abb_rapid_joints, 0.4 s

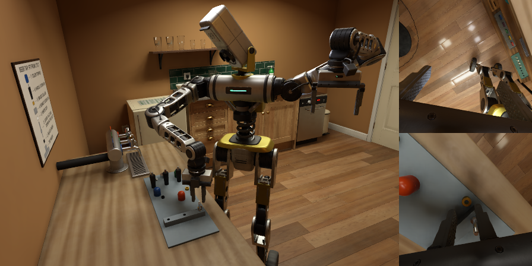R joints 72 22 -96 86 -106 76 55, 444 -66 61, -1 0 -100, -21 98 0, 30. L joints 1 118 20 108 124 -98 26, 331 374 423, 0 0 -100, 0 -100 0, 110. Torso joints 479. Base. Camera 1198 307 641, -85 -40 -34, -41 91 -5
T_ROB_R: MoveAbsJ [72.2,21.8,-96.5,86.0,-105.6,76.5,54.9], vmax, fine, tool0;
T_ROB_R: g_MoveTo 30.1;
T_ROB_L: MoveAbsJ [0.6,118.4,19.5,108.3,123.5,-98.0,25.6], vmax, fine, tool0;
T_ROB_L: g_MoveTo 110.0;
Set_torso [479.3];
Set_base [0.0,0.0,0.0];

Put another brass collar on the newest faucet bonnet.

T_ROB_R: MoveAbsJ [69.2,20.9,-97.8,83.8,-108.2,73.2,54.9], vmax, fine, tool0;
